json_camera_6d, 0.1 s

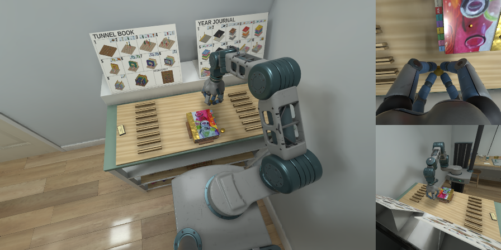R 132 -137 858, -1 53 85, -81 -51 31, 20, tips 0 -18 157, 19 0 158, 0 21 158, -20 0 158. Base. Head -10 58. Camera 740, 0 -53 -85
{"arm": {"position": [0.132, -0.137, 0.858], "rotation": [-0.593, 0.683, -0.427, -0.805, -0.508, 0.307], "gripper": 0.020, "thumb": [0.000, -0.018, 0.157], "index": [0.019, 0.000, 0.158], "middle": [0.000, 0.021, 0.158], "ring": [-0.020, 0.000, 0.158]}, "base": [0.000, 0.000, 0.000], "head": [-0.173, 1.013]}

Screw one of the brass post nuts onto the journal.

{"arm": {"position": [0.110, -0.132, 0.834], "rotation": [-0.230, 0.826, -0.514, -0.973, -0.196, 0.119], "gripper": 0.005, "thumb": [0.000, -0.011, 0.154], "index": [0.006, 0.000, 0.152], "middle": [0.000, 0.007, 0.151], "ring": [-0.006, 0.000, 0.152]}, "base": [0.000, 0.000, 0.000], "head": [-0.173, 1.013]}
